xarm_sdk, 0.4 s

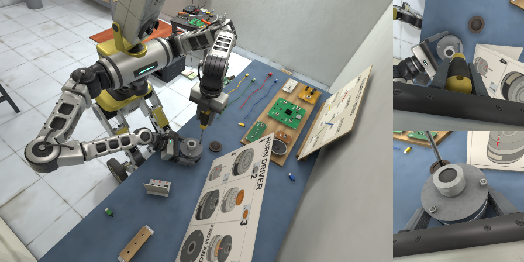R 440 -51 804, 57 65 -50, 75 -66 0, 92. L 455 -18 992, 0 0 -100, 96 27 0, 32. Base. Camera 749 -440 1538, -39 51 -77, 71 69 10
right.set_servo_cartesian([439.8, -51.0, 804.4, 179.9, -60.2, 49.0])
right.set_gripper_position(713)
left.set_servo_cartesian([455.2, -17.7, 992.2, -179.8, 0.2, 105.4])
left.set_gripper_position(248)
base.move(0.0, 0.0, 0.0)

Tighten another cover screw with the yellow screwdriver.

right.set_servo_cartesian([439.6, -50.4, 804.4, 179.9, -60.2, 49.1])
right.set_gripper_position(681)
left.set_servo_cartesian([456.4, -17.1, 993.1, -179.8, 0.1, 161.2])
left.set_gripper_position(136)
